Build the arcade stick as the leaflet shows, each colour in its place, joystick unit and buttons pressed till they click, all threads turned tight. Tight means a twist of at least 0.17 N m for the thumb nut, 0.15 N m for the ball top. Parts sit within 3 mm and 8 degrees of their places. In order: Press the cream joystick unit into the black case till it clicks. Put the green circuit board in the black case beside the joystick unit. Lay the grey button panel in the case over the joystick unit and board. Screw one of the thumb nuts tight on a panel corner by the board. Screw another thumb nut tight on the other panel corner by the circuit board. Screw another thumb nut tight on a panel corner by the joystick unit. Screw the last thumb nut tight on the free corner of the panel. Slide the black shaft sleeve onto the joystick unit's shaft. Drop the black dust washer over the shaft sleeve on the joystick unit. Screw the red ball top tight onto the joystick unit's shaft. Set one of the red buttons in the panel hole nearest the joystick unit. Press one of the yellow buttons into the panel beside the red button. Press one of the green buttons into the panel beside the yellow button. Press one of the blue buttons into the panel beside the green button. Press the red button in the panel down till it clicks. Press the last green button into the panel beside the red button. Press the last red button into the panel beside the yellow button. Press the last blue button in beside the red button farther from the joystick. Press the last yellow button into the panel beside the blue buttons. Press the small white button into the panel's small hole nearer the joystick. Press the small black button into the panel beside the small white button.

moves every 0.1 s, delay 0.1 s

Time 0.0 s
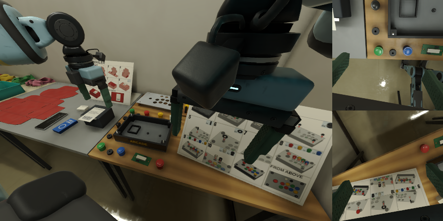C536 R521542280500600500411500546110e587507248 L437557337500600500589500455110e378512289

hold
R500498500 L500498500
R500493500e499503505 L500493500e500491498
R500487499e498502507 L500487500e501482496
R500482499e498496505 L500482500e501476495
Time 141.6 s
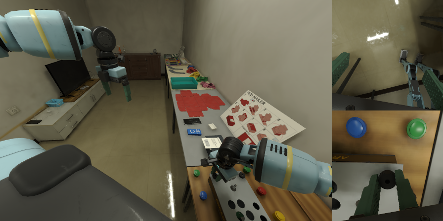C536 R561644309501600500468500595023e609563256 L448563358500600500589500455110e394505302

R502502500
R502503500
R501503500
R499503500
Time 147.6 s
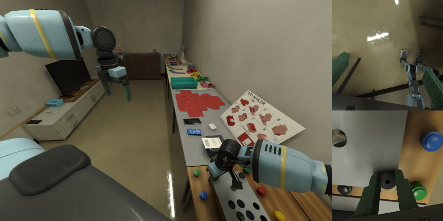C536 R561648309500600499406500467022e607562257 L448563358500600500589500455110e394505302

R500500501500556500500
R500500501500557500496
R500500501500557500500
R500500501500557500500
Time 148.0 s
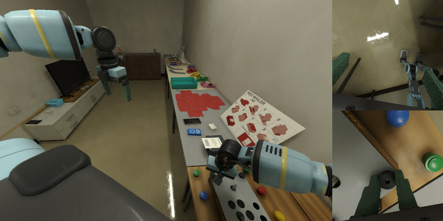C536 R561648309500600500413500550022e608563256 L448563358500600500589500455110e394505302

R500500501500557500500
R500500501500557500500
R500500501499557500500e499502500
R500500501499557500500
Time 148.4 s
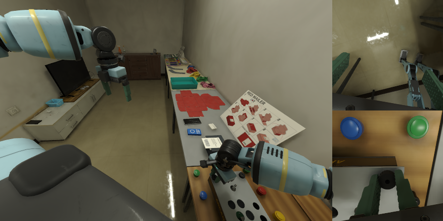C536 R561648309501600500482500598022e608565255 L448563358500600500589500455110e394505302

R500500501500557500500
R500500501500557500500
R500500502500557500500
R500500502500557500500
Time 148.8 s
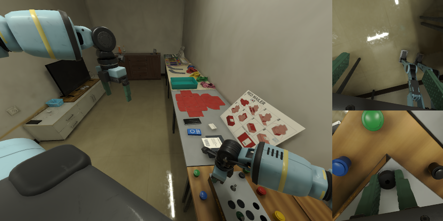C536 R561648309501600500563500578022e608567255 L448563358500600500589500455110e394505302

R500500502500557500500
R500500502500557500500e500504499
R500500502500557500500
R500500502500557500500
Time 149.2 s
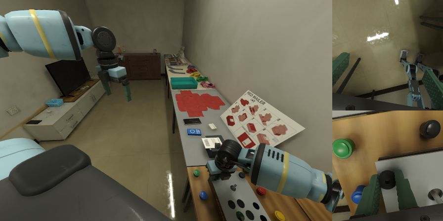C536 R561648309501600500599499513022e609570254 L448563358500600500589500455110e394505302

R500500502500557500500
R500500502500557500500
R501500502500557500500
R501499502500557500500e499505498
